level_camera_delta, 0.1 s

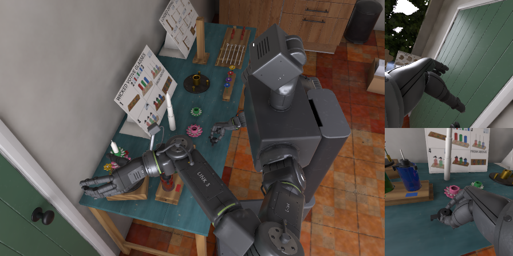R 50 1213 890, -43 81 -40, -68 0 73, 9, tips 13 24 104, 13 52 105, 6 38 52, -8 34 48, -18 34 44. L -254 616 369, -92 26 30, 36 21 91, 81, tips 13 10 103, 18 -89 104, 3 -89 105, -11 -90 102, -24 -88 86. Base. Camera 2066, -4 78 62, 100 5 0

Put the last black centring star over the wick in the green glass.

R463452500499496501491t501512496i502488496m500500500r500501499l500501499 L500500500500500500500 B500500500
